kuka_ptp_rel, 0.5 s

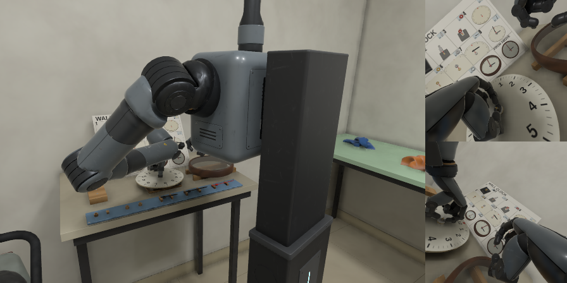R joints 24 81 -71 126 -34 -38 108, 489 -177 108, 41 12 -91, 87 26 42, 8, tips 17 29 108, 25 63 108, 6 44 75, -13 40 66. L joints 33 36 -67 109 12 -67 63, 510 3 38, 0 0 -100, -95 31 0, 5, tips 17 -30 107, 25 -59 109, 6 -44 72, -13 -41 64. Torso joints 747. Base. Camera -386 535 483, 70 -66 -27, -68 -73 1

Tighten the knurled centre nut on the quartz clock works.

R: PTP_REL {A1 -0.04, A2 -0.03, A3 -0.03, A4 0.04, A5 -0.07, A6 -0.10, A7 -0.02}
R: GRIP(8.0)
L: PTP_REL {A1 20.83, A2 9.58, A3 -10.90, A4 -5.01, A5 55.79, A6 25.85, A7 -66.39}
L: GRIP(0.0)
L: SET_thumb({thumb_x -0.1, thumb_y -1.2, thumb_z 0.0})
L: SET_index({index_x 0.0, index_y 1.2, index_z -0.2})
L: SET_middle({middle_x 0.0, middle_y -0.1, middle_z -4.3})
L: SET_ring({ring_x -0.1, ring_y -0.5, ring_z -4.2})
